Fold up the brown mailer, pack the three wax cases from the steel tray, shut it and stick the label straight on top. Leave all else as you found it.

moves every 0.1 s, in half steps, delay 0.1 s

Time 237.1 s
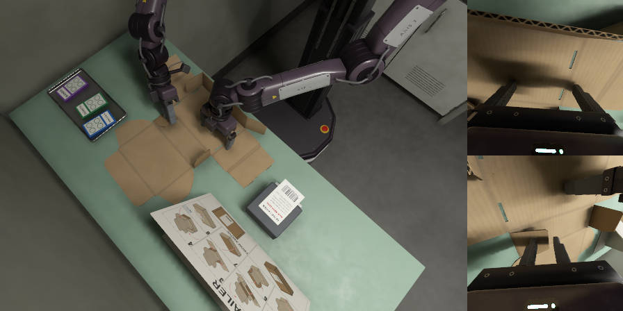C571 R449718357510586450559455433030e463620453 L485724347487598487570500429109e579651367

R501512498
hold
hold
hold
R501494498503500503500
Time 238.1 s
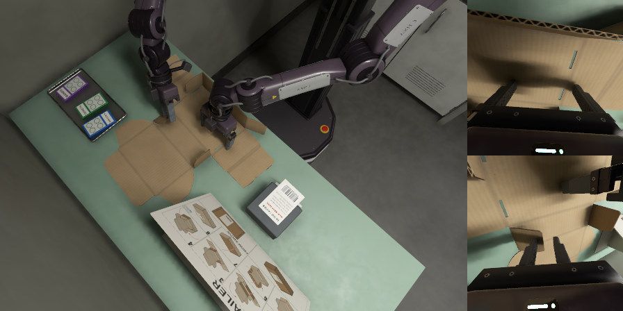C571 R448710358503590457562465430030e460614454 L485724347487598487570500429109e579651367

R480458523511500509500 L490474495499510496460
R479474529511500509540 L485438484498510499460
R501484533513500509540 L491414469497504503500
R528490529517498509540 L503418460499502504500
R565506522524498512540 L496440445501500504460
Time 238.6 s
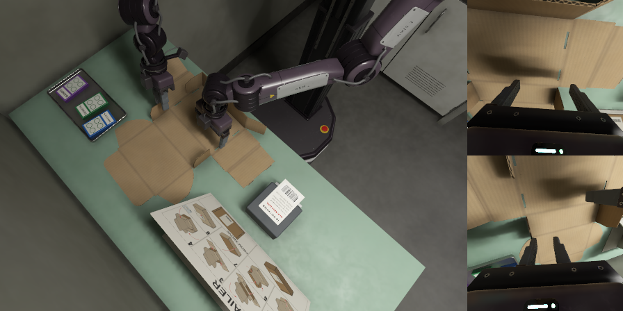C571 R445703365496595468564478427030e457609457 L482710342487598487566499425089e578650366

R589520513526498511540e515508445 L478464433501500504460e459470468
R589542511524500510540e521518444 L466484429499500502461
R572558512517500508531e525530451 L464496434
R554556513512500505500 L473508458
R534540511 L487514483
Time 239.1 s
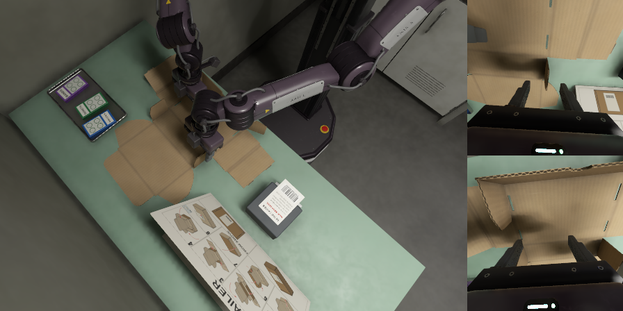C571 R466714369487598488566499425090e462614445 L474704324485598487566500425042e568642358

R519520507502500501500 L499508496
hold
L504500501
hold
hold
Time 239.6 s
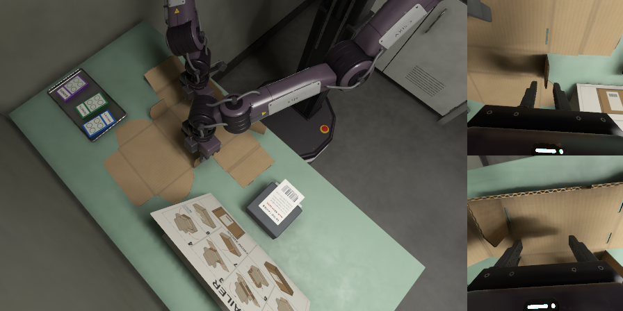C571 R468717370487599489566501425090e463616444 L474706323485598487566500425030e567641358

hold
R503498503
R505496503
hold
hold
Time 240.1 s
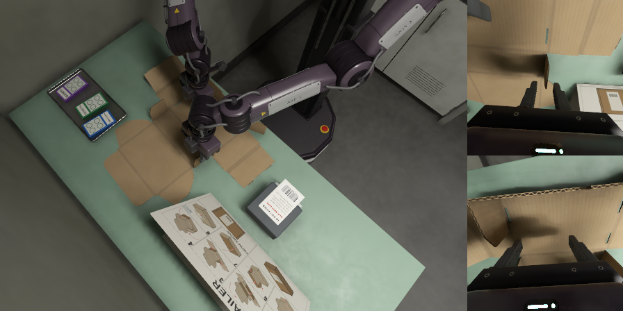C571 R468716370487599489566500425090e463616444 L474706323485598486566500425030e567641358

hold
R501516502 L499512498
R501534502 L498524499
R501538504500498500500 L498532499
R504534505 L499534496
R508532506 L499528496
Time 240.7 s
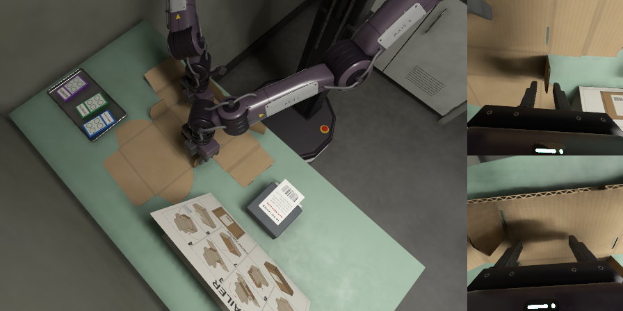C571 R468722370487599489567500425090e465618443 L473711323485598487566500425030e565640357

R511532507 L499520498
R513534509
hold
hold
L499500498500500500469
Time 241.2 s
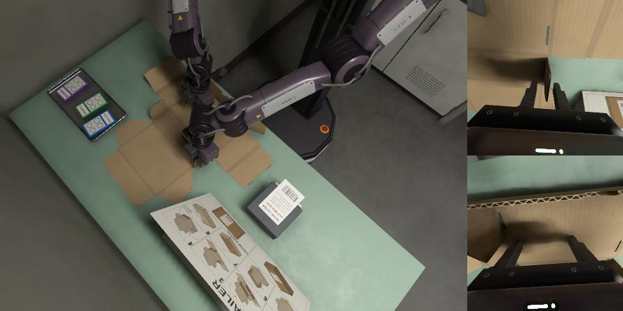C571 R468724370486598488567500425090e465619443 L472715322485598486566500425030e562637356

hold
hold
hold
hold
hold
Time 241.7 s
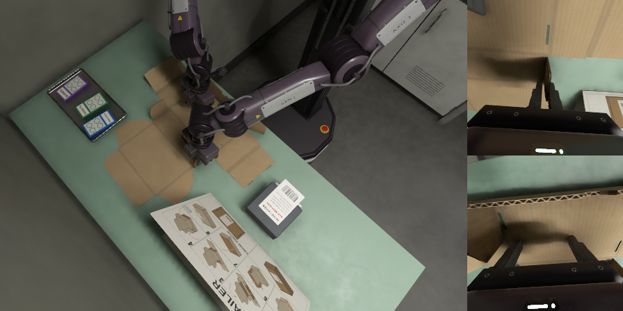C571 R468724370486598488567500425090e465619443 L472715322485598486566500425002e562637356

hold
hold
R513534509501500498500
hold
L503500495
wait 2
L506498500497498503500
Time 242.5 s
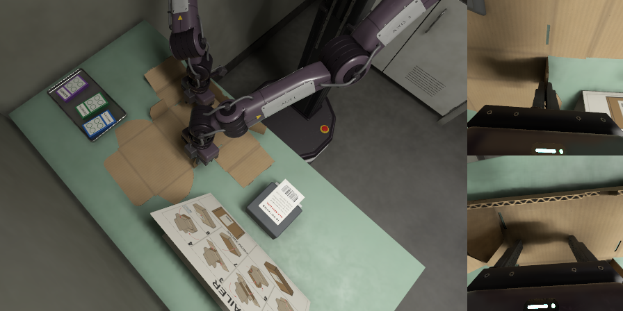C571 R468724370486598487567500425090e465619443 L472715322484598487566500425002e562637356

L512492505495498504500
L520488513493500506500
L527484519493500506500
L531484528493502506500
L534486536493504506500
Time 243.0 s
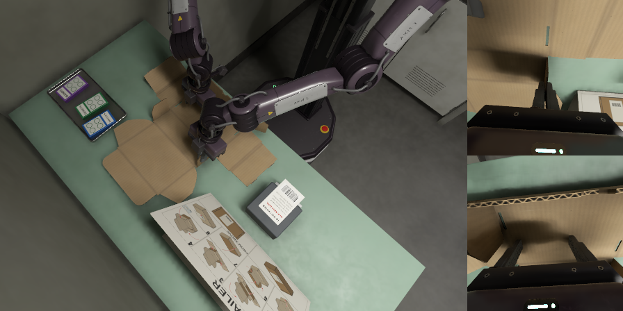C571 R469724370487598488569500428090e465619444 L477713324476594477568500427002e577646357

L535494542495504506500
R498500501500500500500 L493500496501502498500
hold
R494502495498502501500
hold
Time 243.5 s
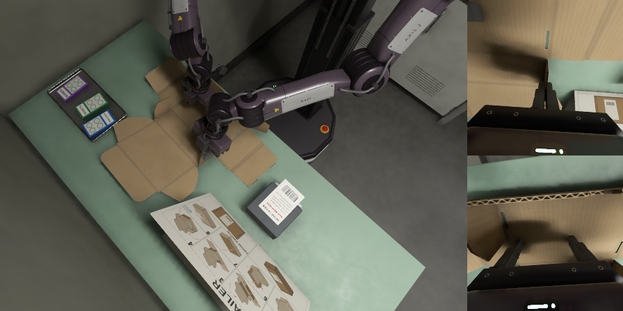C571 R469724371488599489570500428090e465619444 L477713325476594476568499427002e578647357

hold
R506506505498502501500 L503502503501500504507
R508514506498504501500 L504504505503500503500
R511522509
R512528511 L506502507
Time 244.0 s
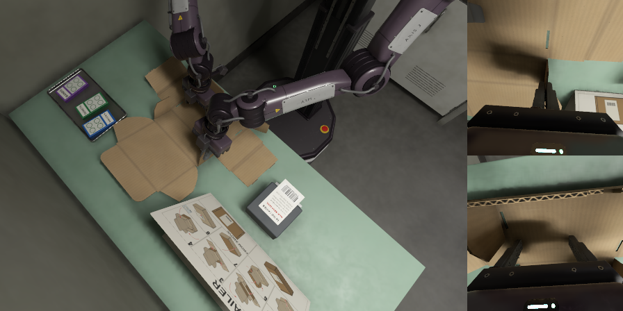C571 R469724371486598487569500427090e465619444 L478712325474593476568500427002e579647357

R512530511 L510500512499500502500
L515498516497500503500
L521498521499500502500
L526500526499502502500
L528504529497502505500
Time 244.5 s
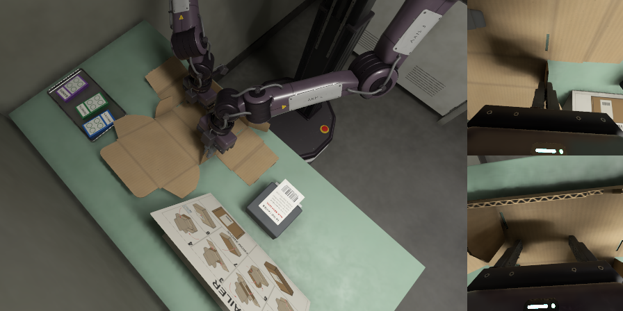C571 R470724371486598487569500428090e465620445 L481711327470591472569501428003e586650357

L531508533497502503500
L531514535497502503500
L531520533497502503500
L529528533499502502500
L528534531499502502500
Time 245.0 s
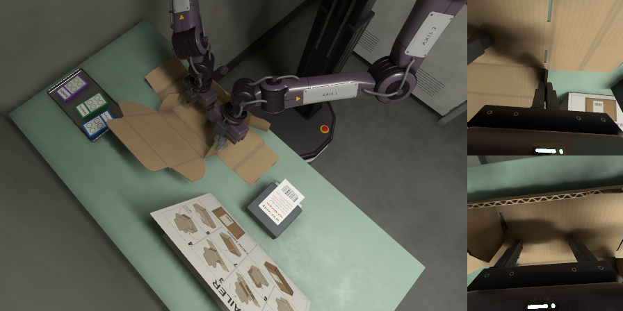C571 R470724371486598487569500428090e465620444 L488712333463586465569501428003e597651354

L525538528499502502500
L519542523499502502500
L514542519499502502500
L510542514501502502500
L505538511501502502500
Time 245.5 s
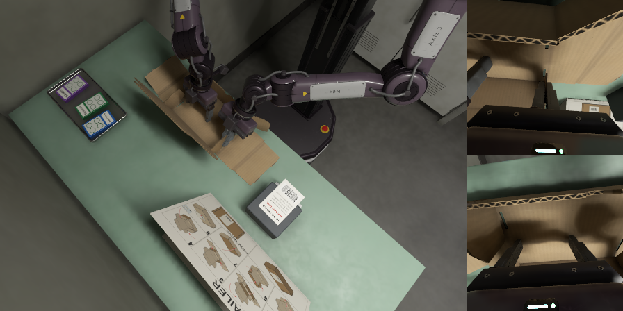C571 R470724371486598487569500428090e465620444 L492718338459582461569500428003e602650352

R509528508501504498497 L502532506
R507514508
R504496507499504498500
R501462502497504497500
R494424495496502499497e477466519
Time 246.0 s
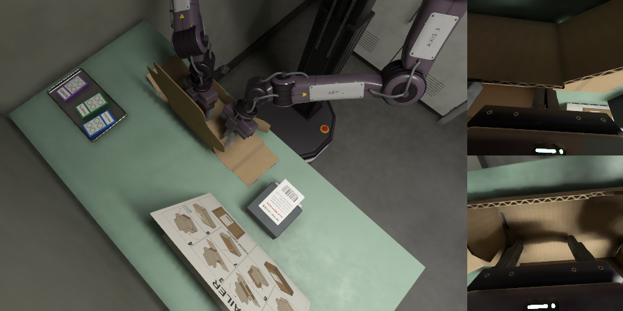C571 R470721371487598486568499427087e464619447 L492721338458582461569501427003e602651352

R491408498494500500500e475458520
R487416506496500499497e476462526
R472440525498500501500e479470535
R457464544500500500497e481474549
R445482562500500500500e484478565
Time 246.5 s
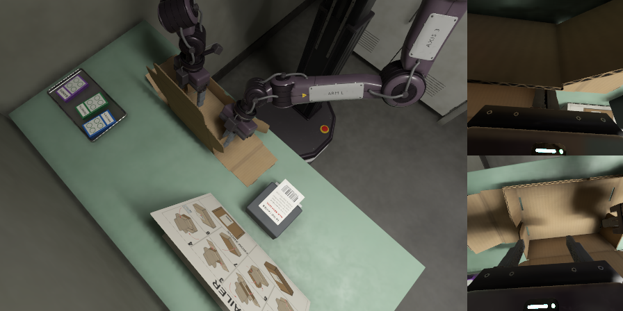C571 R463702376487598483568496427078e457609457 L492721338458582461569501427002e602650352

R441492570500500500497e488480570
R440498572e493482567
R439500570498500501497e497480566
R441506570
R441510570496500501497
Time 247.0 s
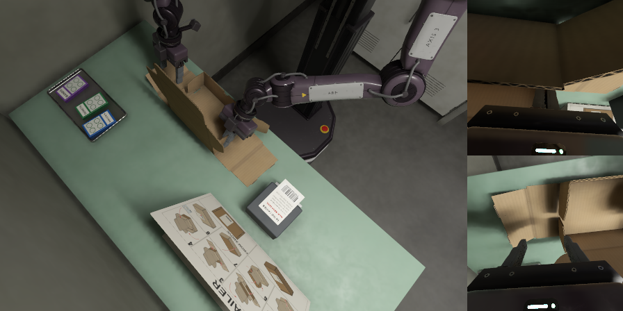C571 R446701395487597482568496427072e455604477 L492721338458582461569501427002e602650352

R439514570496500499500
R441516568496500499497
R449520559496500501500
R462526547496500501497
R480530525
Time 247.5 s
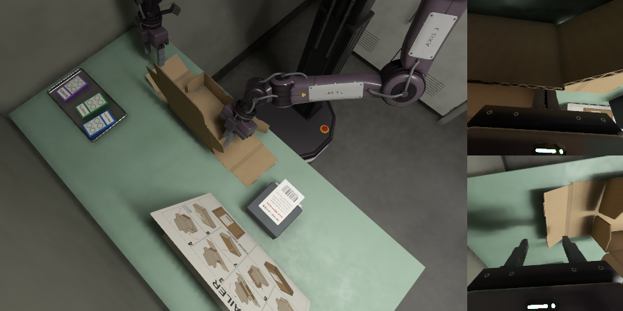C571 R431707412487597478568492427063e458601490 L492721338458582461569501428002e602650352

R496530507501500502497
R504518499
R504506499500502500497
hold
R502498499500500500497
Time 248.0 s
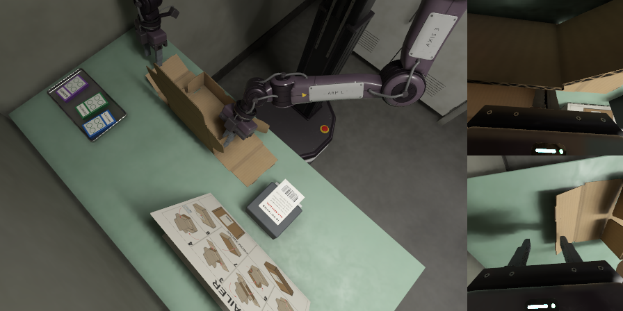C571 R430711413486597478567493427057e458603489 L492721338458582461569501427002e602650352

hold
R502498499500500500497
hold
R502498499500500500497
hold
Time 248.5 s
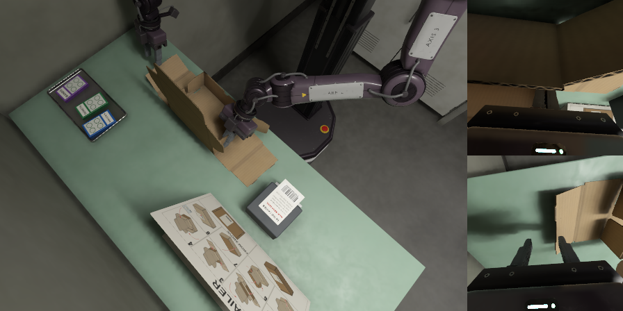C571 R430711413487597478568492427048e458603489 L492721338458582461569501427002e602650352

R502498499501500502497
hold
R502500499500500500497
hold
R504498499500500500497
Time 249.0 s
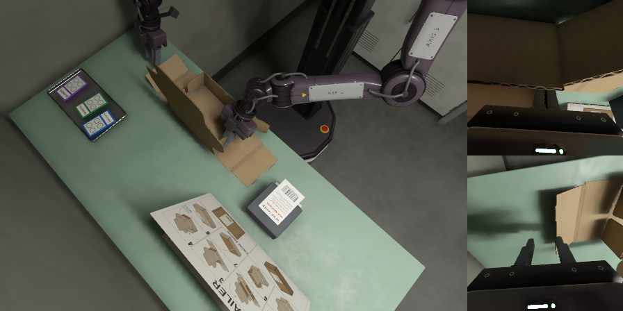C571 R430711413486597478568493427042e458603489 L492721338458582461569501427002e602650352

hold
R502498501500500500497
hold
R502500499500500500497
hold
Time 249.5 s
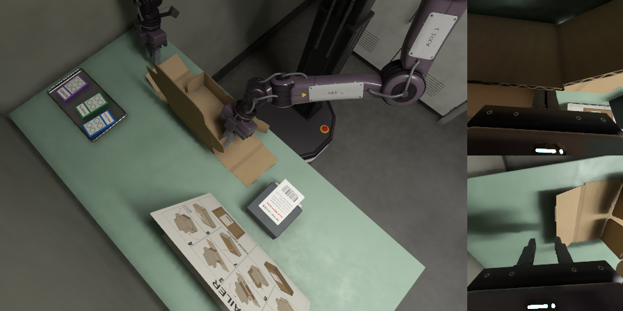C571 R430711413487597478568493427033e458603489 L492721338458582461569501427002e602650352

R502498499500500500497
hold
R502498499500500500497
hold
R502498499501500502497
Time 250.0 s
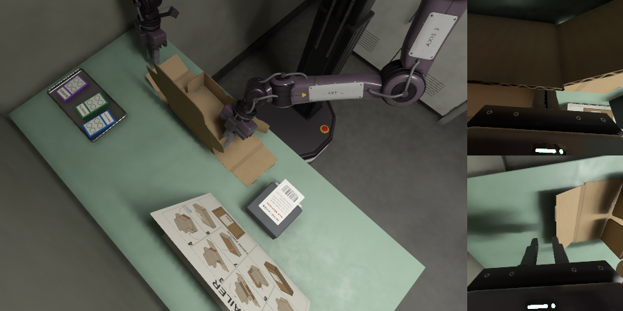C571 R430711413487597478568492427027e458603489 L492721338458582461569501427002e602650352

hold
R502498501500500500497
hold
R502500499500500500497
hold
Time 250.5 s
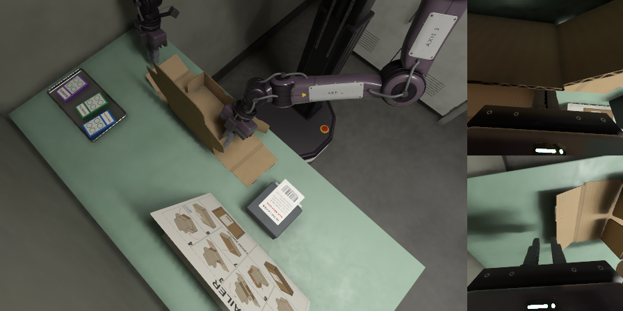C571 R430711413486597478568493427018e458603489 L492721338458582461569501427002e602650352

R502498499500500500497
hold
R502498499500500500497
hold
R502498499500500500497
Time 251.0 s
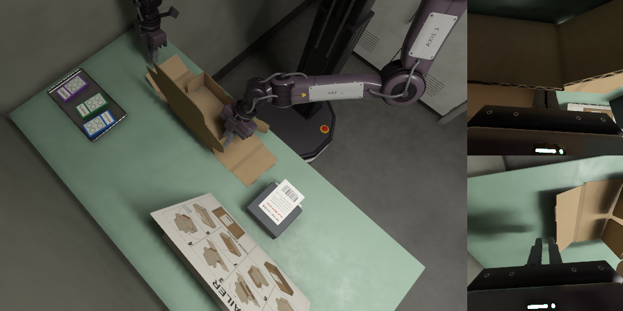C571 R430711413487597478568493427012e458603489 L492721338458582461569501427002e602650352

hold
R502498499500500500497
hold
L505508503501502498490
L505508503503502497500
L505506503507500494500
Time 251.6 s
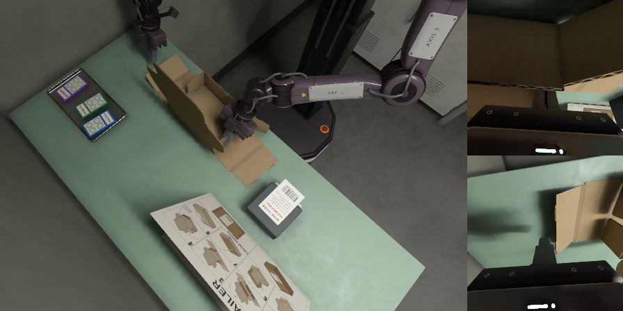C571 R430711413487597478568492427000e458603489 L492721338458582461569500427002e602650352

hold
R502500501
R504504499498500499500
R506512498492500494500
R507522496486500489500e501506498
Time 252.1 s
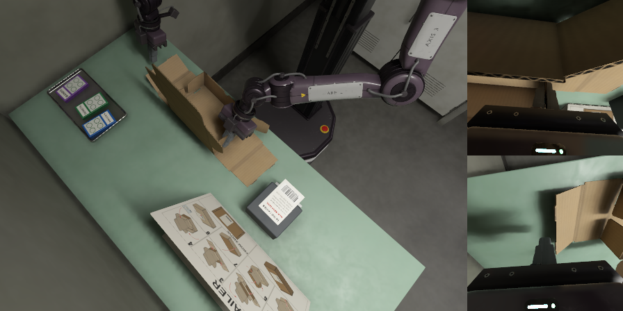C571 R430712413488596476568491427000e459604489 L492721338459583462569500428002e602651353

R510528497485502486500e500508494
R507522496486502488500
R512516492489500491500
R532514468486500488500
R551516445480500481500
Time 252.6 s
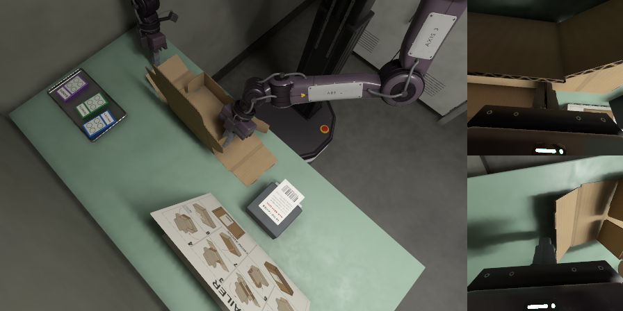C571 R432719411499593464565474429000e459607488 L492721338459583462569500428002e602651353

R551510447476500482500
R547506455477500486500
R525486472486502494500
R518466482494502500500
R517454480495504504500
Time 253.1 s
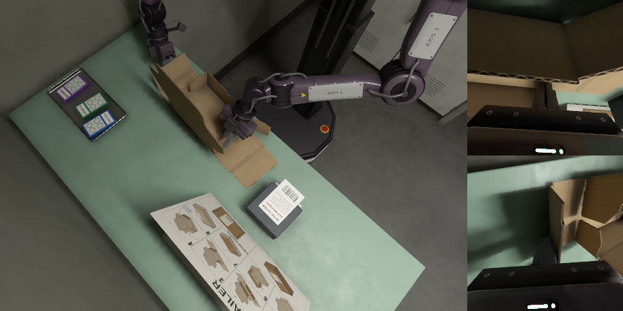C571 R442718400509586449560454434000e460609489 L492721338460583462569500428002e602651353

R524452474492504502500
R528456469490504503500
R528466469490504503540
R520482482494502502540
R510494493498500501540
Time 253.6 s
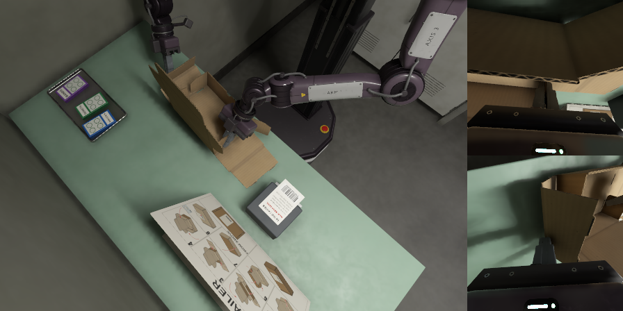C571 R448708394505582443559452435000e461607493 L492721338460583461569500428002e601651353

R505500496500500500540
R504502499500500500539
hold
hold
hold
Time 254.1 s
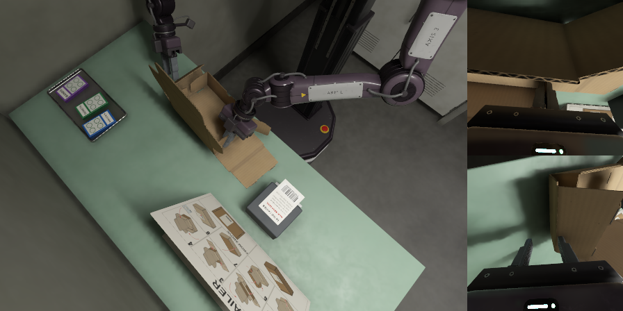C571 R448707394504582442559451435051e461607494 L492721338460583461569500428002e601651353

R507500496
R522494477498500501500e496502487
R540488459496500499500e494506481
R543488454496502499500
R538490459494502502500
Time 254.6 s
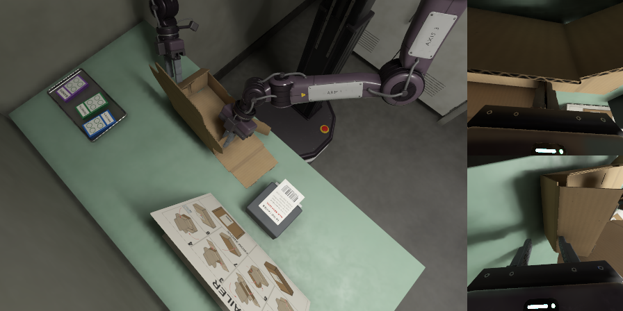C571 R453706388505580441558449436051e460608491 L492721338460583461569500428002e602651353

R533492465494502502500
R529500471499502504500
R522506477506504513500
R512512486513504521500
R508514493519504528500
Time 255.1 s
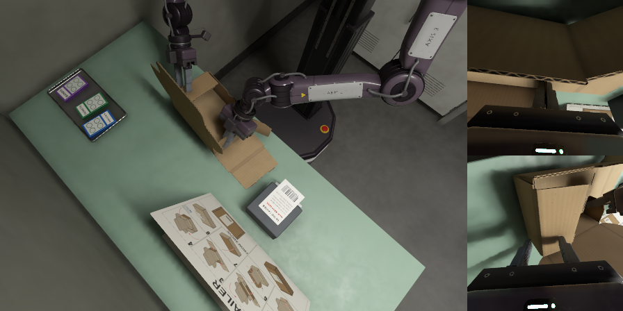C571 R460706380497581441559454434052e460612486 L492721338460583461569500428002e601651353

R503514497520504532500
R502512499519502530500
R502512501519502528495e498512457
R501514502519502528500
R499514502519502528489
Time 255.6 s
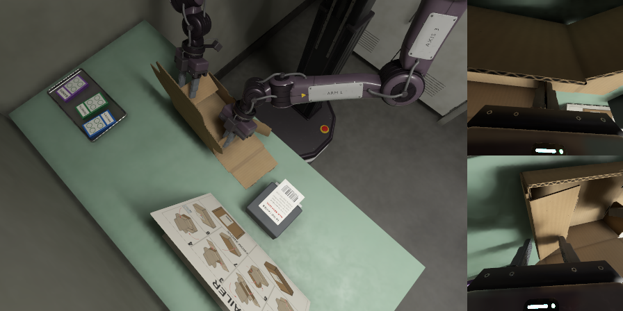C571 R461709379473586456566483427052e460616477 L492721338460583461569500428002e601651353

R497516503513502523500
R497520505507500517495
R496526507
R497530505501500502496
R497528505
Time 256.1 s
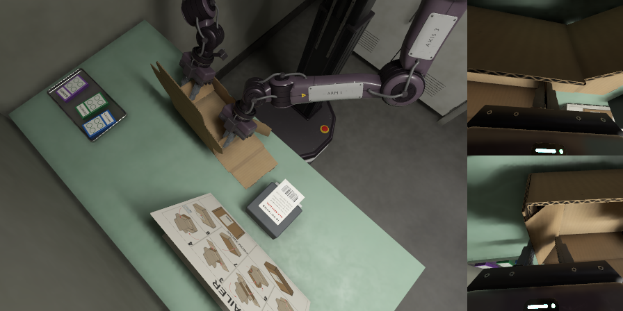C571 R460715380460584463567500426034e461619472 L492721338460583461569500428002e601651353

R496526507500500500466
R493520511
R494512508
R499504504
R502502506
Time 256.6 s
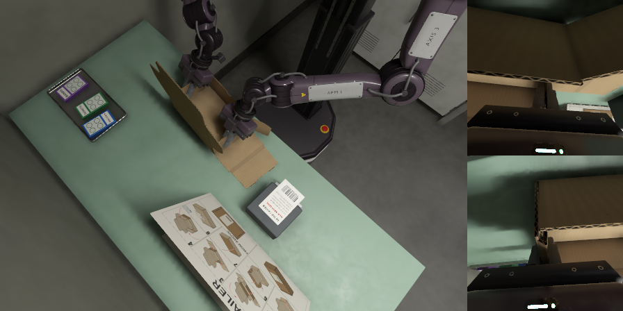C571 R458718382458583463566500425009e462620472 L492721339460583461569500428002e601651353

R502498506
R502494506
Re494490502
L503508497502500499500
hold
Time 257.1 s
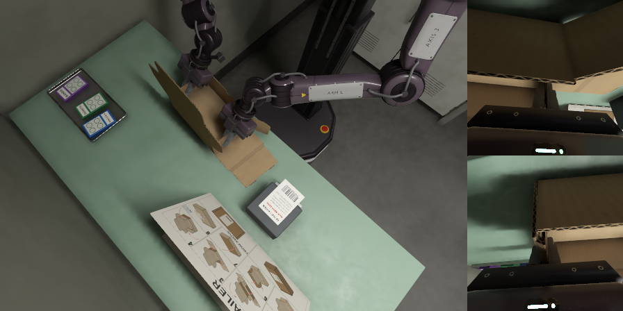C571 R457718383457583464566501424008e461619472 L492721339459583462568500427002e602651353

hold
R505500503499496496506
R505502503
R505508503
R504512501
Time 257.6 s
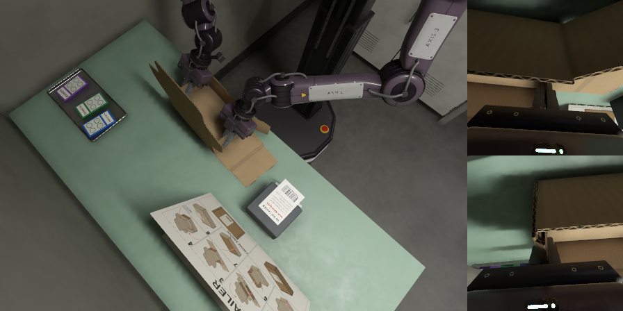C571 R457719383457583464565501424009e461619472 L492721339459583462568500427002e602651353

R504516501
R505522503
R505524503
R505526503
hold
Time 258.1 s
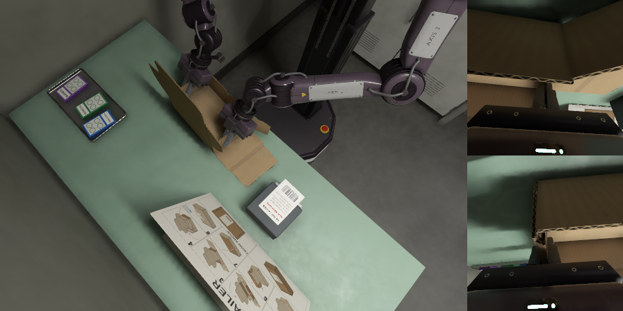C571 R457719383457583464565501424009e461620472 L492721339459583462568500427002e601651353

hold
hold
R499500498500500500500
hold
hold
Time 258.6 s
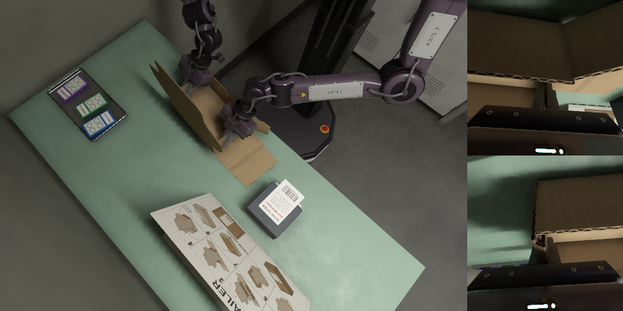C571 R457719383457583464565501424009e461620472 L492721339459583462568500427002e601651353

hold
hold
R502498501
hold
hold
hold
R502498499500500500490
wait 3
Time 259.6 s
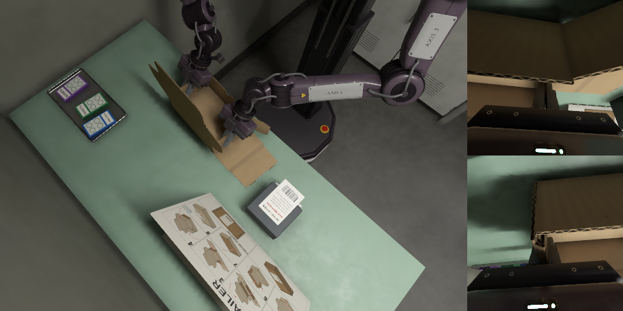C571 R457719382457583464565501424009e462620472 L492721339459583462568500427002e602651353

R502502499
R504512501499496498500
R507526504499494498500
R507532504
R508534506
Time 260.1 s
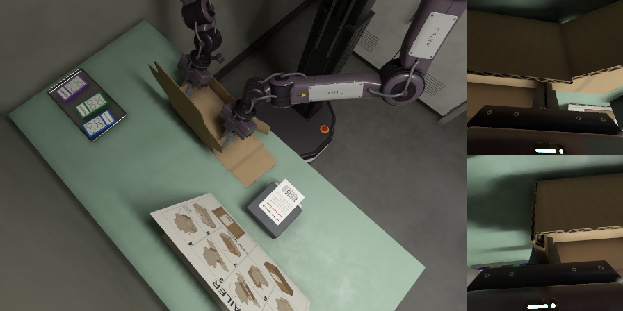C571 R457719382457583463566500424008e462620472 L492721339460583463568500427002e601651353

R508538506501496498500
R508540506
hold
R508542506
hold
hold
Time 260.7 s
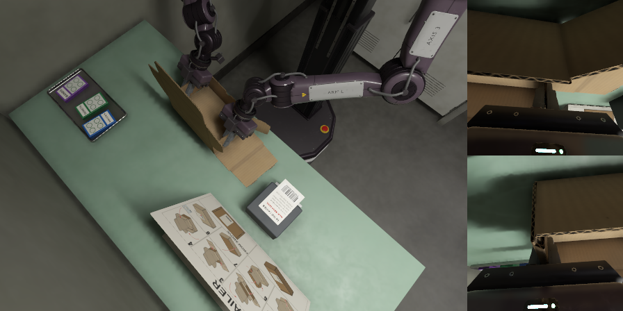C571 R457719382457582463566500424008e462620472 L492721339460583462568500427002e601651353

R508538506503496495510
R508536506503496495505
R508538506
R508540506
R508542506
R503534503 L503506497
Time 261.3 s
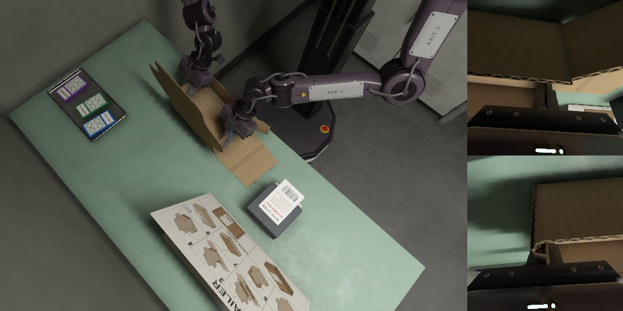C571 R458721382460584464566500425013e462621471 L492721339459583462568500427002e601651353

hold
R501528502
hold
hold
hold
hold
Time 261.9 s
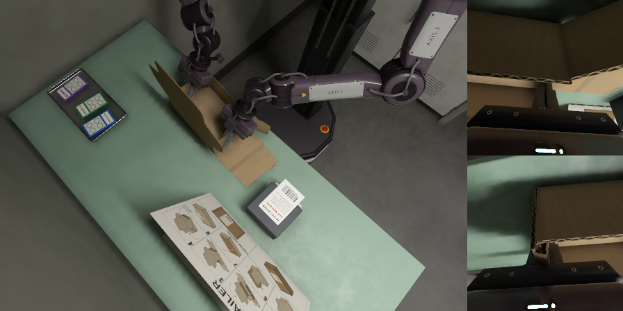C571 R458721383461585465567499425013e462621471 L492721339459583463568500427002e601651353

R499514502
R499500502
R500492500
R500486500495498506487
R500486500
R500490500
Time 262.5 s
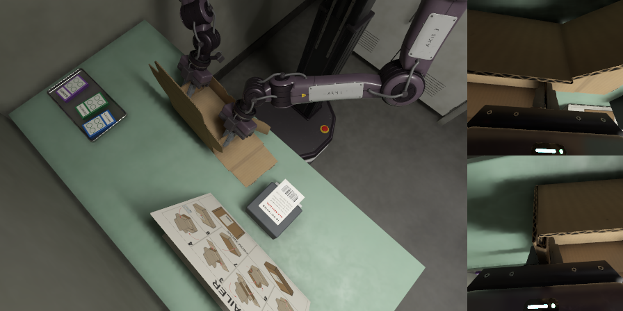C571 R458719383460584463567499426013e462620473 L492721339459583463568501427002e602651353

hold
R502496501
hold
hold
hold
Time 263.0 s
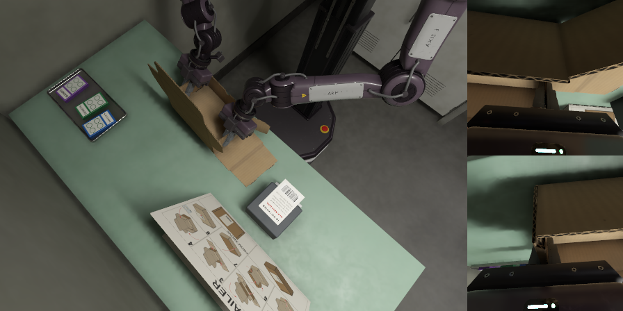C571 R457719383458584465566501425008e462620473 L492721339459583463568501427002e602651353

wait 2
R506500498498496499506
R506502498
R506508498e496496495
R506512498
R504514499
